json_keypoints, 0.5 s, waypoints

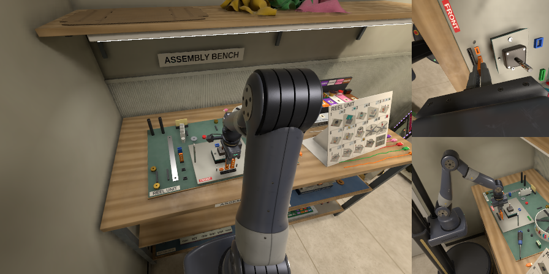R 449 -78 86, 0 0 -100, 100 0 0, 6. Base. Camera 21 133 688, 69 -18 -70, -25 -97 0
{"arm": {"points": [448.5, -78.4, 206.3, 435.7, -78.5, 86.3, 461.5, -78.4, 86.3]}, "base": [0.0, 0.0, 0.000]}

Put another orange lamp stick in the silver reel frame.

{"arm": {"points": [448.5, -77.9, 194.1, 438.6, -77.9, 74.1, 458.6, -77.9, 74.1]}, "base": [0.0, -0.1, 0.000]}
